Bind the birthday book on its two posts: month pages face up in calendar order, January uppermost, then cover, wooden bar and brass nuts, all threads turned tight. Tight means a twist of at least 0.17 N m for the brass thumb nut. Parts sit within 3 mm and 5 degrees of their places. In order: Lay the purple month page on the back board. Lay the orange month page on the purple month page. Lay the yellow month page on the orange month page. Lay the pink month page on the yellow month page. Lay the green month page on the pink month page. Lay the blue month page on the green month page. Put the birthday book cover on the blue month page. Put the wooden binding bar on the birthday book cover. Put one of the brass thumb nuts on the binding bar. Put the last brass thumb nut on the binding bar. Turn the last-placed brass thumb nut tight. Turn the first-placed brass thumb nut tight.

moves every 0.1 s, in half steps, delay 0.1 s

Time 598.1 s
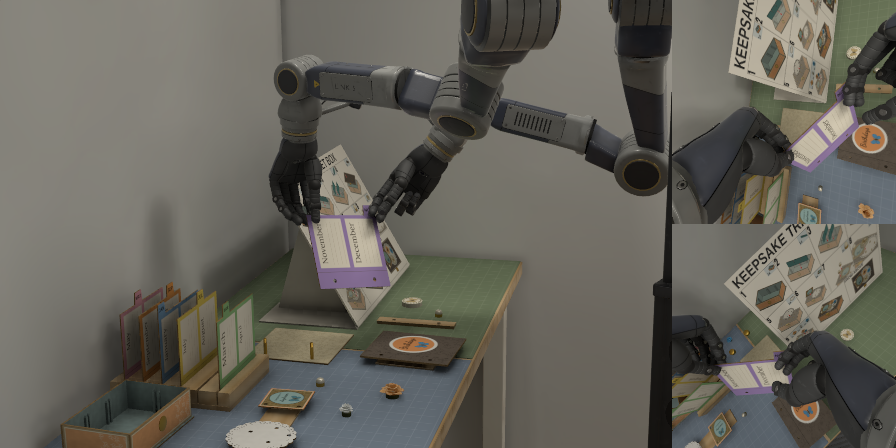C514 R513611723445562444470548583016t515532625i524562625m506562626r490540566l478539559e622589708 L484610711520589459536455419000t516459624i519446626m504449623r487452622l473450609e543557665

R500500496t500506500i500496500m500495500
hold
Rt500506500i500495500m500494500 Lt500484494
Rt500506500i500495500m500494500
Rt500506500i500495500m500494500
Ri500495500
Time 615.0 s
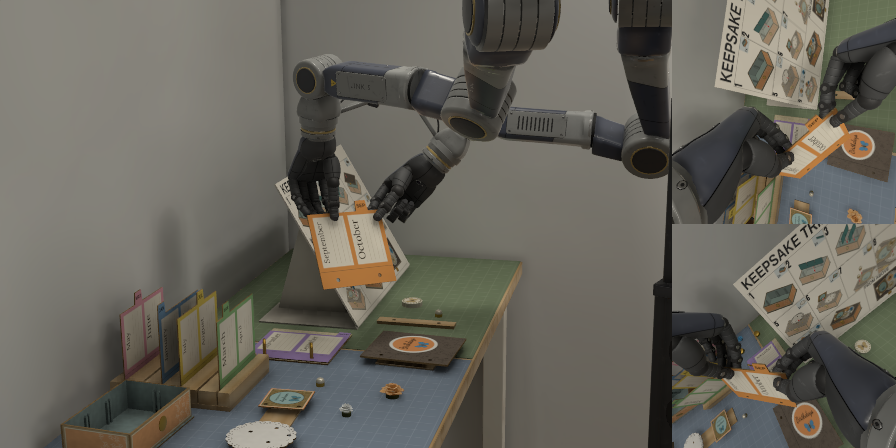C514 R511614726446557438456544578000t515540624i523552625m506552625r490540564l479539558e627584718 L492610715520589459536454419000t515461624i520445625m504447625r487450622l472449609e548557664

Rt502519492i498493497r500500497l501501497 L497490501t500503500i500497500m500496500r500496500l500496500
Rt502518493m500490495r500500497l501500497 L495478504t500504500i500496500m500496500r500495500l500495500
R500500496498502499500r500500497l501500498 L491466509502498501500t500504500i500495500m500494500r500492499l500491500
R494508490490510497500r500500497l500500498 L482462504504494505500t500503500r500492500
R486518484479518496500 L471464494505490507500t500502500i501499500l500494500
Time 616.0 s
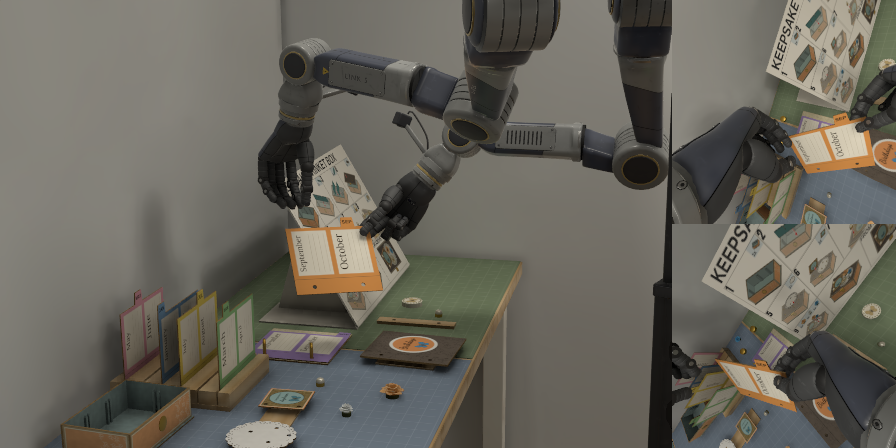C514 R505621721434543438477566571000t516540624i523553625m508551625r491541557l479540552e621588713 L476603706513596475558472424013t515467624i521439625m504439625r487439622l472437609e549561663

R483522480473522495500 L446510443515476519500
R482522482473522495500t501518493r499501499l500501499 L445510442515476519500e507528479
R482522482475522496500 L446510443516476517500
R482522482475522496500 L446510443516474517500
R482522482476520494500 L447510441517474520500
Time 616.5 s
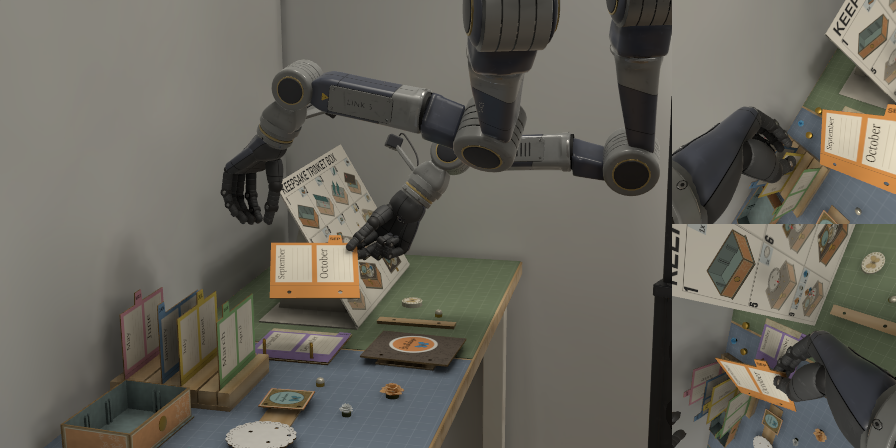C514 R499628717423531444494583555000t516540624i523553625m508551625r490542556l478541551e616590709 L460606692500600491578494438013t515467624i521439625m504439625r487439622l472437609e551569656

R482522482476520494500 L449510442517476520500
R482520482478520495500 L448512444515476519500e500522478
R484520483478520495500 L448512444515476519500e499518481
R486520484479518496500 L448512444515476519500
R487520486481516497500 L448518444515476519500
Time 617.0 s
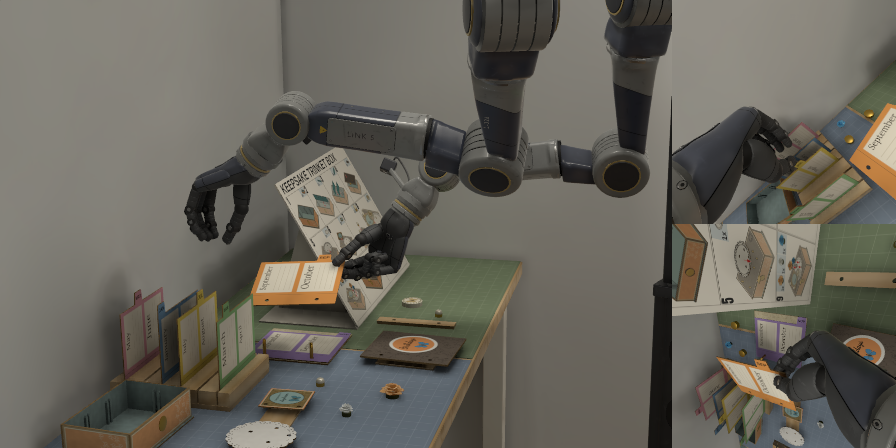C514 R494634713415524453507593535000t516540624i523553625m508551625r490542556l478541551e612590709 L444609677482598504589518458013t515467624i521439625m504439625r487439622l472437609e551576649

R490522486483514498500 L451530447514476516500
R494530490488510498500 L468558465510484512500
R497534494492508498500e489496508 L486576484505492507500
R499520497 L497552492
R503506499 L502516496
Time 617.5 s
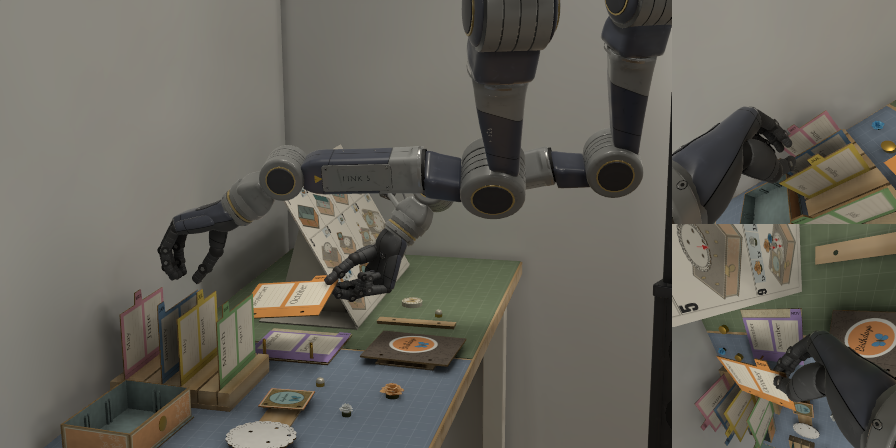C514 R491641711411521459511596525000t516540624i523553625m508551625r490542556l478541551e609590709 L436623669472596508591529472013t515467624i521439625m504439625r487439622l472437609e550582642

R503500499
Rt500518492i499494497m497490494r500501500
hold
Rm499491495
R503508506502500501500t501518493m501493497
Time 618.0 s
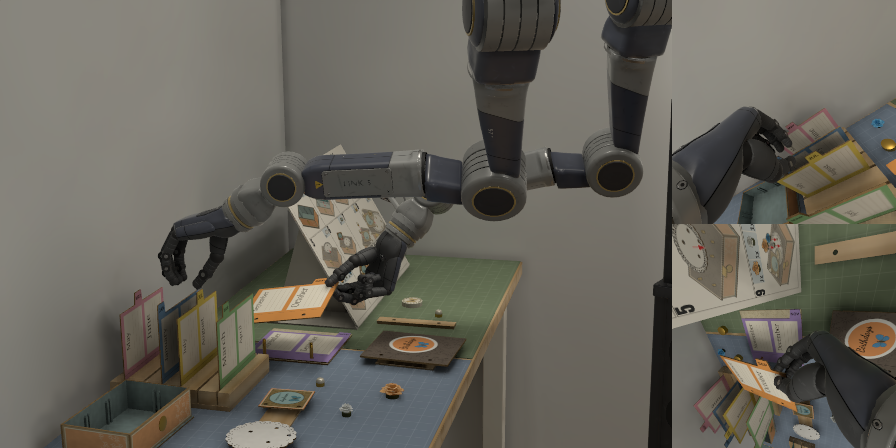C514 R491641711411521459511596525000t515540624i523553625m505550625r490543556l478541551e609590709 L436623669472596508591529472013t515467624i521439625m504439625r487439622l472437609e550582642

R509524521504500502500
R513532532505500503500m498491495
R514536534505500503500
R510534528505500503500
R507528517t500518493m500492496
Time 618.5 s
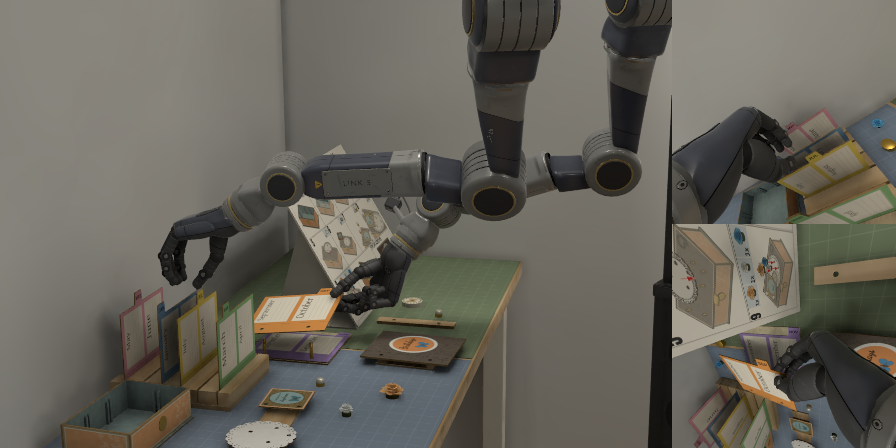C514 R494651719411521460509595529000t515540624i523553625m505550625r490543556l478541551e609589710 L436623669472596508591529472013t515467624i521439625m504439625r487439622l472437609e550582642

R506518510502500501500 L501500498
R504508502
hold
R501498498
hold
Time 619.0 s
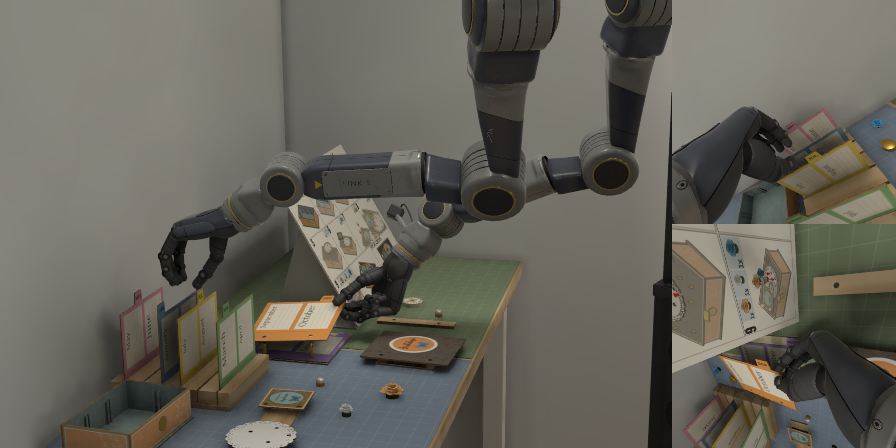C514 R494652720411521460509595529000t515540624i523553625m505551625r490543556l478541551e608589710 L436623669472596508591529472013t515467624i521439625m504439625r487439622l472437609e550582642

R501500498499500502500 L502512496
R501502498498500504500 L502534496502500501500
R501504498 L503544495
R501506498499498502500 L502538496
R503508499 L501528498
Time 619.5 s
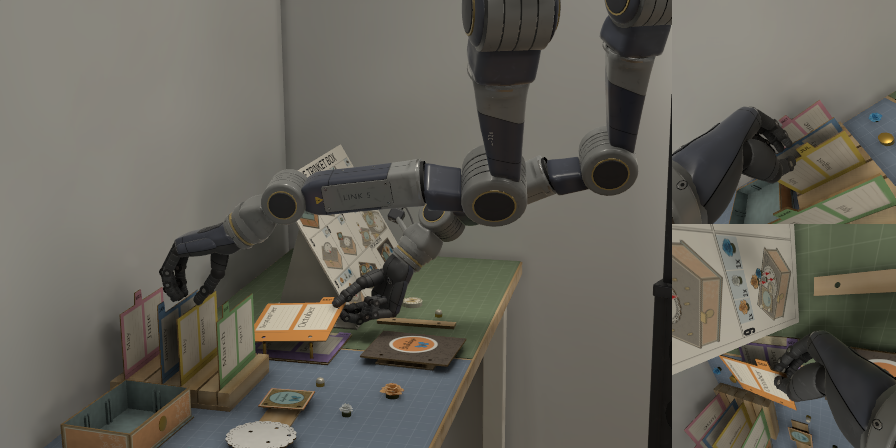C514 R494654720411519459507596528000t515540624i523553625m505551625r490543556l478541551e607589710 L436632669472596509591530472013t515467624i521439625m504439625r487439622l472437609e550583639

R503508499500500500500 L503524499
R501508498 L503516499e496498503
R501510498 Le497496505
R503508499
hold
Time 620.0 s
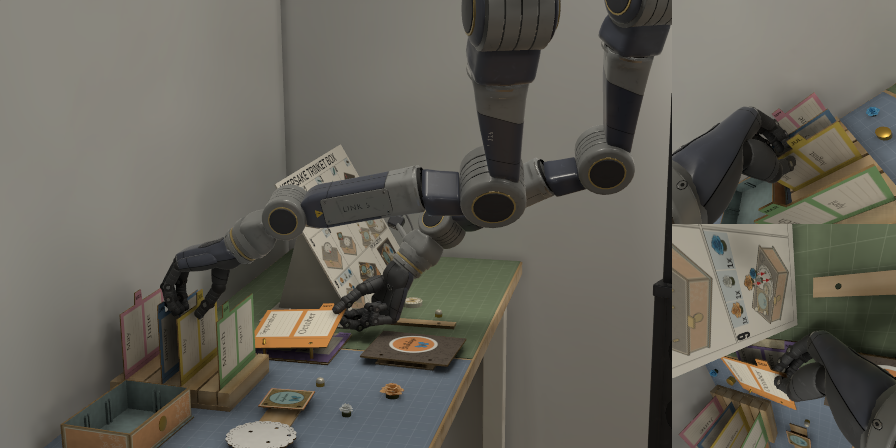C514 R494656720411519459507596528000t515540624i523553625m505551625r490543556l478541551e606589711 L436635669472596509591530472013t515467624i521439625m504439625r487439622l472437609e549583639

R501500498
hold
hold
R502502496504500493500 L501500498t500496500i500504500m500504500r500505500l500506500
R502508496507500486500t499518493
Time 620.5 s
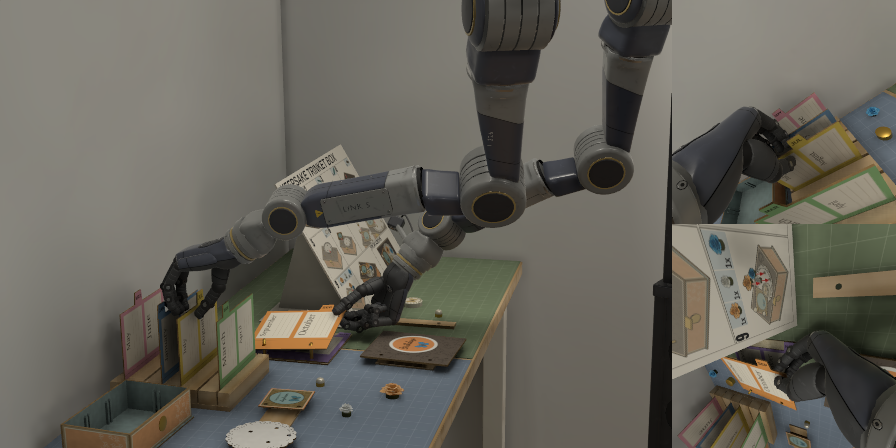C514 R494657720411521459509595529000t515540624i523553625m505551625r490543556l478541551e605589711 L436635669472596509591530472011t515466624i521440625m504440625r487440622l472438609e549583639

R501510498507500481500 Lt500496500i500504500m500504500r500505500l501506500
R501510498509500478500e475486526 Lt500496500i500504500m500504500r500505500l501506500
R499510497513500475500 Li500504500m500504500r500505500
R499510497513500475500 Lt500501500i500505500m500504500
R499508497511500474500 Lt500499500i500503500m500502500r500501499l500502500
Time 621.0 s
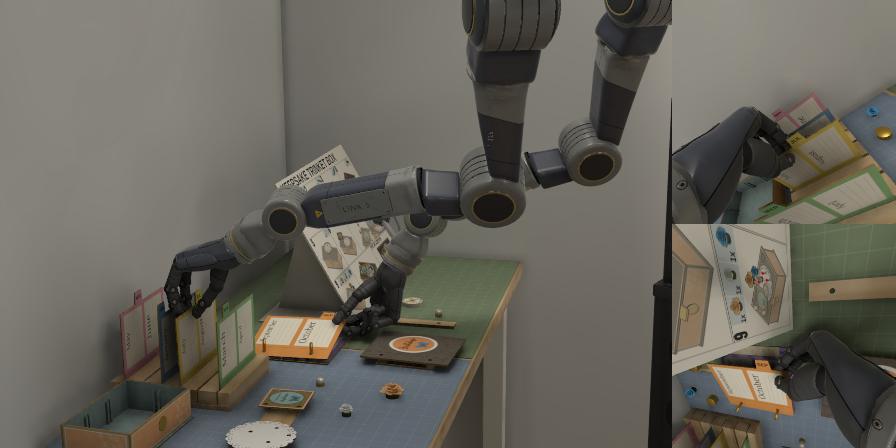C514 R494662720419545463530587540000t514541624i524554625m505552626r490543556l478541551e599585716 L436635669472596509591530472001t515464625i521448626m504447625r487447622l473447609e549583639

R499506497510500476500 Lt500491497i500503498m500500499r500503499
R499502497506500485500m500490494 Lt501483495i499505497m500501499
Lt502479492i499508496m500503498r501504499
Lt502481492m500504498r501505498
L501498498t502482493i499510496m500505498r501506497l500501500
Rt499512495i499494498m501492496 L501496498
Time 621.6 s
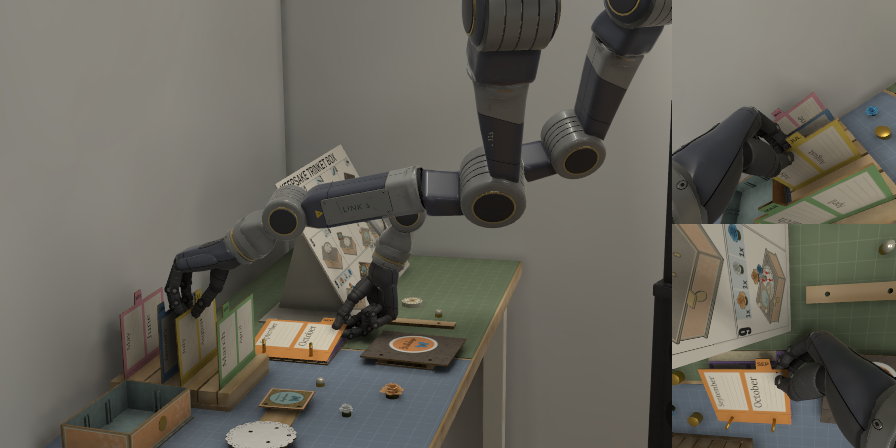C514 R494662720424554465538582543000t514541624i524554625m505552626r490543556l478541551e594583718 L437636669472596509591529472000t515460624i520448625m504447624r487447622l472448610e549584639

R501498498502500496500t500504499i500498500m500497499 L501480498
R499496497504500493500t500499500i500501500m499501500 L501462498i500509496
R501494498505500491500t500498500i500502500m499502500 L501448498
R504494500506500488500t500497500i500503499m499503499 L501438498
R515492506508500484500t500496500i500504500m500504500 L503424499i500511496r501502499e500484525
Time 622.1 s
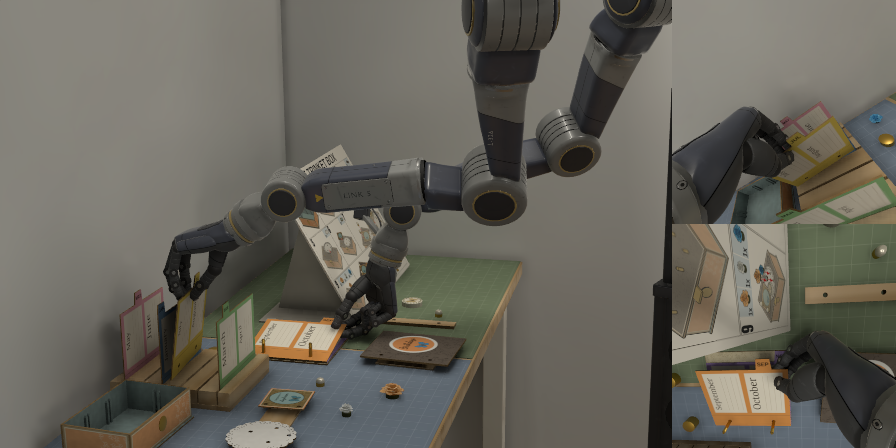C514 R494662720428561467544577545003t515538624i524557625m505555626r490543556l478541551e592582718 L436625668472596509591530472000t516460624i521447625m504448624r487450621l472449610e551583640

R527490509509500482500t500493500i500506500m500508499r500499502l500500503 L503410499e499478533
R539484516507500486500t500495500m501506499r500498506l500499503 L503400499e493474535
R548476521505498491500i500502500m501504499r500498506l501498506 L504398502500502500500e490472536
R543458518506488501500m501501500r500500502e553506514 L513404509498506499500e490470536
R531440514511476510500m501500500r500500502l500500503e561504514 L528418519497510496500
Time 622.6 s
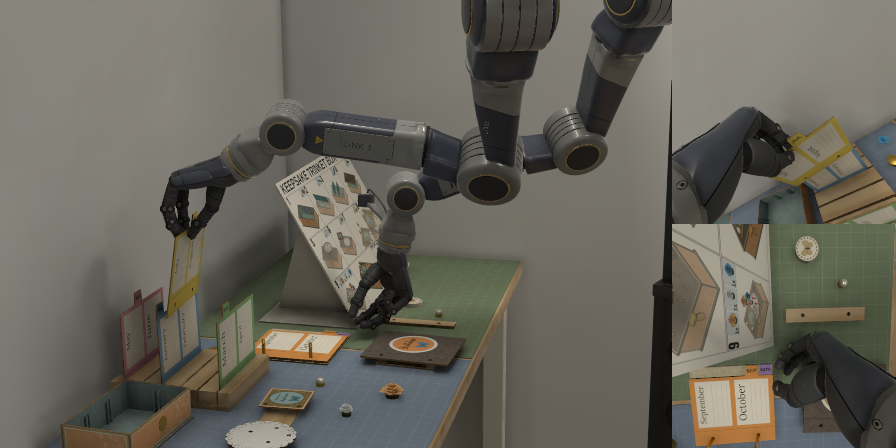C514 R504656725435569469549570552015t514532624i524562625m505562625r490541562l479539557e599582721 L437599670472596509591529470000t516460624i522448625m504448624r488450621l472449610e550576649

R525432513513472514500r500500502l500500502e559504508 L550454538495520493500
R523430512513472514500e556502505 L567490553491528491500
R523432512512470515500r500500502e554500505 L575506559489532490500
R523432512512470515500r500500502l501500501e551496506 L577510560490534488500
R523432512513472514500e547492509 L576510562492534489500t500482493i498511495r500501500
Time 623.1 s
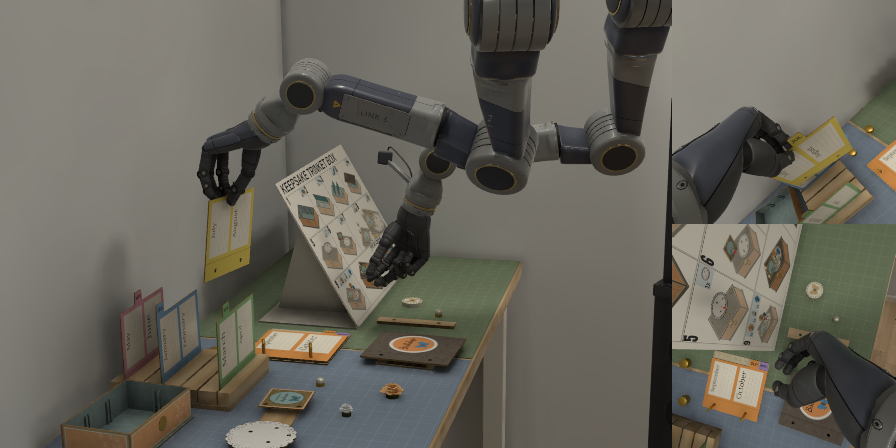C514 R512635729436565458520566572015t515532624i524562625m506562625r490541565l479539559e616583723 L458595686484598507580517443000t516460624i522448625m504448624r488450621l472449610e556575650

R523432512511472513500e545488512 L576512562492532489500
R523432512510472514500e544484516 L577512560490532488500
R522430514512472515500 L577510560490532488500
R522430514513470514500 L575510559492532489500
R523430512513470514500 L575510559492532489500
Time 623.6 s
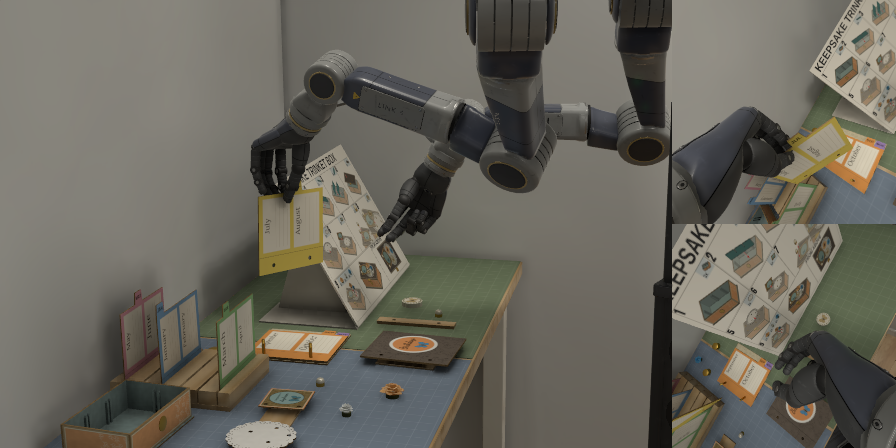C514 R517618733440562450493559581015t515532624i524562625m506562625r490541565l479539559e628578727 L477598702494600502562505422000t516460624i522448625m504448624r488449621l472449610e561574650

R523430512512472515500e537470524 L575512559492532489500e509484514
R519436507510472514500e534468525 L571518558492530489500e509484514
R504458493510474512500 L555546542493524492500e504498500
R489480478509480509500 L534568525497514494500
R488492480505488507500 L514550507499506497500
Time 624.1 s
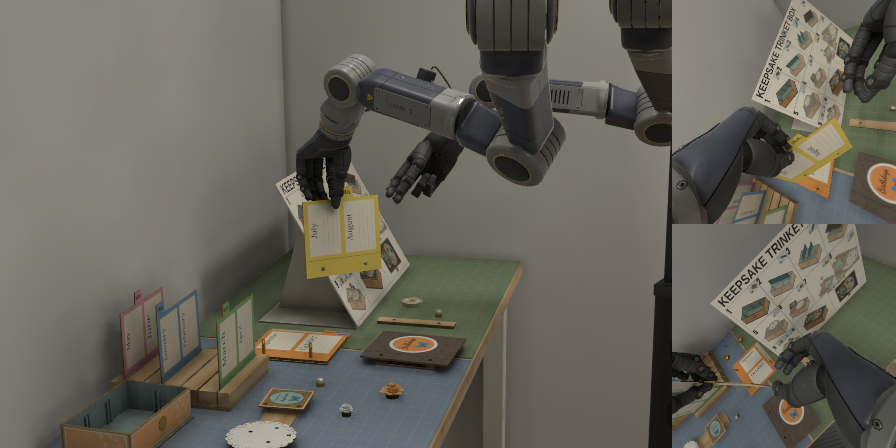C514 R520605733446561442467548581015t515532624i524562625m506562625r490541565l479539559e635573731 L494608715502600495542494409000t516460624i522448625m504448624r488449621l472449610e563573651

hold
R500500496500500500500
R502500496
hold
L501500498499500497500
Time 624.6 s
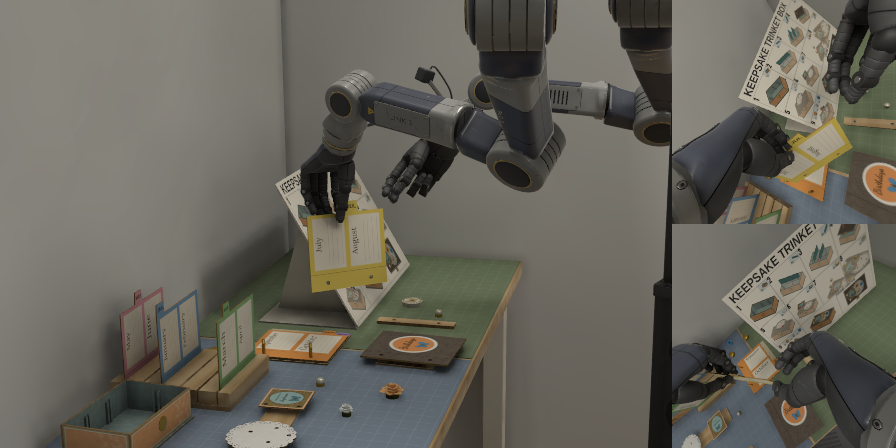C514 R520605732446561441465547581015t515532624i524562625m506562625r490541565l479539559e635573731 L494610715502600495541494409000t516460624i522448625m504448624r488449621l472449610e563573650

L498500499489500492500
L497500501476500485500
L496500503469500482500
L498502504468500483500
L498500504468500483500
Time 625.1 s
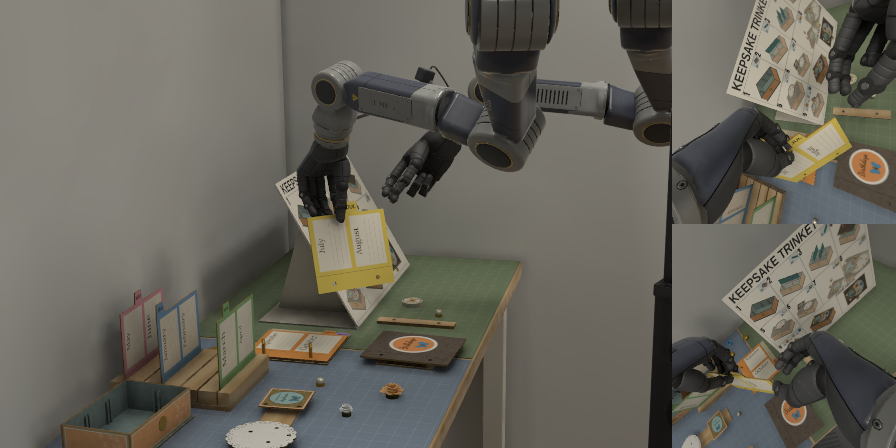C514 R519605732446561441465547581015t515532624i524562625m506562625r490541565l479539559e635573731 L494611716517594471538466414000t516460624i522448625m504448624r488449621l472449610e554565659

L498500499473500483500
L499498497483500489500
L500498496495500497500
hold
hold
